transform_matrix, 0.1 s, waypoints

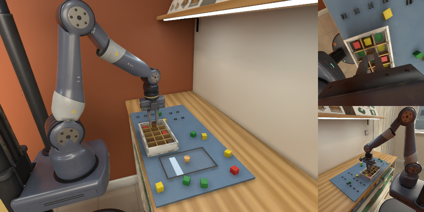R 407 123 90, 0 0 -100, 100 -1 0, 21. Base. Camera 250 -600 509, 23 88 -42, 96 -27 -5
matrix: 0.015 1.000 -0.001 0.407 1.000 -0.015 0.001 0.123 0.001 -0.001 -1.000 0.090; gripper: 0.021
base: 0.000 0.000 0.000

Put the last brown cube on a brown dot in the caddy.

matrix: 0.019 1.000 0.002 0.408 1.000 -0.019 -0.002 0.121 -0.002 0.002 -1.000 0.088; gripper: 0.020
base: 0.000 0.000 -0.001
